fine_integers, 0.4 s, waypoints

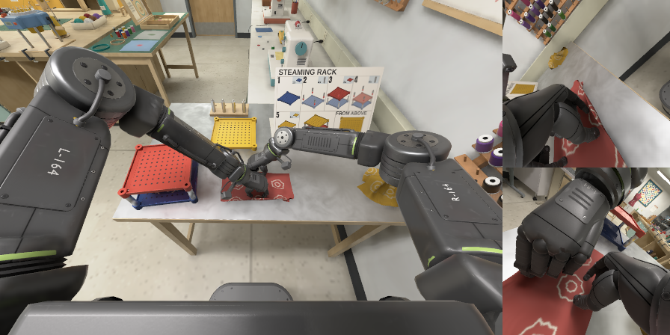R 510 -19 13, -11 0 -99, 3 100 -1, 17, tips 12 19 105, 12 61 106, 5 36 62, -8 33 55, -18 32 50. L 433 -22 14, 5 0 -100, 0 100 0, 18, tips 12 -18 105, 13 -61 106, 6 -36 62, -8 -34 56, -18 -33 50. Base. Head 0 52. Camera 130 0 564, 61 0 -79, 0 -100 0
51037,-1878,1318,-448,-30350,75,1741,1224,1853,10477,1226,6079,10571,509,3629,6244,-791,3338,5527,-1757,3241,4994,43332,-2217,1371,-30,30892,-48,1788,1250,-1804,10458,1297,-6059,10569,564,-3647,6232,-826,-3402,5570,-1802,-3283,4994,0,0,0,-10,9067

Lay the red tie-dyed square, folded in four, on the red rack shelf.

50938,-1870,654,-454,-30349,80,1731,1223,1862,10477,1229,5955,10561,504,3647,6273,-796,3338,5539,-1735,3244,4998,43267,-2195,672,-25,30894,-44,1782,1248,-1796,10465,1266,-6115,10563,562,-3643,6236,-828,-3405,5585,-1717,-3263,4987,0,0,0,-5,9067
